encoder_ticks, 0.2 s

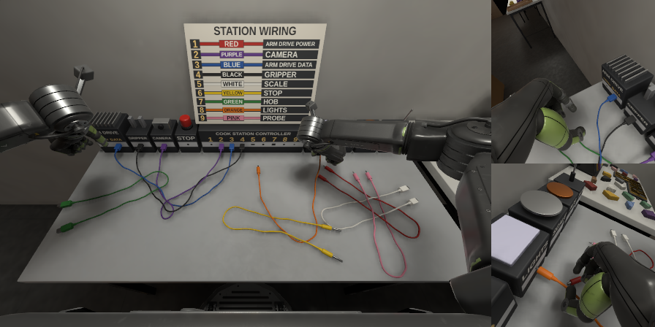R joints 85 34 -109 88 -126 93 -23, 556 -278 882, 29 -1 -96, -1 -100 0, 11, tips 17 28 106, 18 66 108, 7 44 74, -10 40 66, -21 39 60. L joints 98 71 -99 116 -129 98 -44, 477 415 1028, 36 -4 -93, -8 -100 1, 16, tips 15 -25 124, 15 -69 125, 7 -44 74, -10 -40 65, -21 -39 59. Torso joints 449. Base. Head 0 51. Camera 99 1 1411, 62 0 -78, 0 -100 0
3016,2440,805,3048,613,3103,1783,11,17,28,106,18,66,108,7,44,74,-10,40,66,-21,39,60,3161,2854,920,3372,585,3159,1550,16,15,-25,124,15,-69,125,7,-44,74,-10,-40,65,-21,-39,59,449,0,0,2048,2049,2633

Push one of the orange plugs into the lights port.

3012,2425,807,3006,615,3088,1762,11,17,29,106,17,66,108,7,44,74,-10,41,65,-21,39,60,3161,2854,920,3372,585,3159,1550,16,15,-25,124,15,-69,125,7,-44,73,-10,-40,65,-21,-39,59,449,0,0,2048,2049,2633
